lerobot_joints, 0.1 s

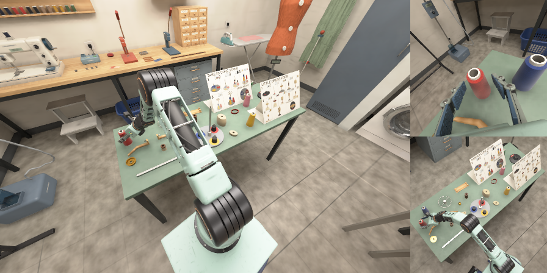R joints 6 57 8 87 -84 -25 -130, 747 132 74, 58 49 -65, 64 -77 0, 73. Torso joints 350. Base. Camera -17 87 705, 53 -41 -74, -61 -79 0
{"j1.pos": 5.8, "j2.pos": 56.5, "j3.pos": 7.7, "j4.pos": 87.2, "j5.pos": -84.5, "j6.pos": -25.4, "j7.pos": -130.4, "grip.pos": 53, "t1.pos": 350.3, "forward.pos": 0.0, "left.pos": 0.0, "turn_left.pos": 0.0}

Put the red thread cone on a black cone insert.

{"j1.pos": 5.8, "j2.pos": 56.5, "j3.pos": 7.7, "j4.pos": 87.2, "j5.pos": -84.5, "j6.pos": -25.4, "j7.pos": -130.4, "grip.pos": 24, "t1.pos": 350.3, "forward.pos": -0.1, "left.pos": 0.0, "turn_left.pos": 0.0}
